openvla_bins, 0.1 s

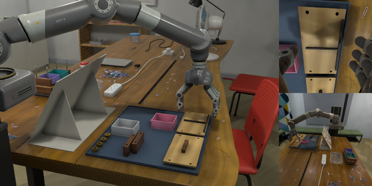R 241 63 1327, 3 94 34, 95 8 -30, 117, tips 0 -71 176, 30 69 178, 0 69 178, -30 69 178. Base. Camera 609, 0 -94 -35

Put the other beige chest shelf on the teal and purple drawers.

127 133 130 128 128 128 196 128 128 128 128 128 128 128 128 128 128 128 128 128 128 128
